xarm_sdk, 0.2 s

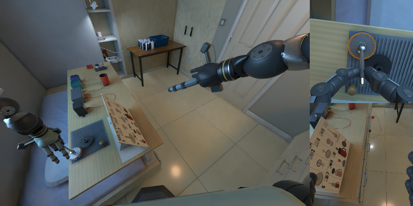R 480 -168 499, 64 44 -63, 57 -82 0, 126, tips 0 -75 145, 23 74 147, 0 74 147, -23 74 147. L 422 480 167, 1 0 -100, 89 46 1, 2, tips 0 12 144, 23 -80 145, 0 -8 146, -23 -87 141. Base. Camera 134 -8 739, 70 -7 -71, -10 -99 0
right.set_servo_cartesian([479.6, -168.1, 498.7, 179.7, -51.2, 34.8])
right.set_gripper_position(850)
right.move_thumb(0.0, -75.3, 145.1)
right.move_index(23.0, 73.6, 146.7)
right.move_middle(0.0, 73.6, 146.7)
right.move_ring(-23.0, 73.6, 146.7)
left.set_servo_cartesian([421.5, 479.7, 167.3, 179.3, 0.1, 117.3])
left.set_gripper_position(13)
left.move_thumb(0.0, 11.5, 144.1)
left.move_index(23.0, -79.9, 144.6)
left.move_middle(0.0, -8.1, 146.3)
left.move_ring(-23.0, -87.4, 141.0)
base.move(0.0, 0.0, 0.0)

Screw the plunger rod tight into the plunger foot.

right.set_servo_cartesian([479.6, -168.0, 498.5, 179.7, -51.2, 34.8])
left.set_servo_cartesian([420.5, 480.3, 166.4, 179.4, 0.1, 89.8])
left.set_gripper_position(0)
left.move_thumb(0.0, -2.2, 138.3)
left.move_index(23.0, -79.8, 144.7)
left.move_middle(0.0, 13.8, 135.1)
left.move_ring(-23.0, -87.2, 141.1)
base.move(0.0, -0.2, 0.0)
